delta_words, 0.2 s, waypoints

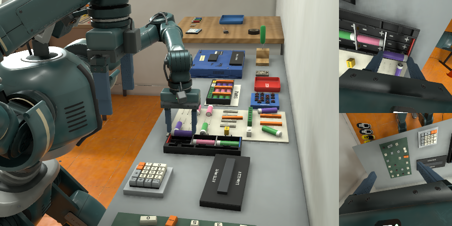R -101 250 680, 0 100 0, 22 0 98, 110. L 14 532 1128, 0 100 0, -98 0 20, 64. Base. Camera 577, -2 39 92, 100 4 0

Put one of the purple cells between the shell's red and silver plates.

R right 0 L left 2 down 1 close 10 B500500500
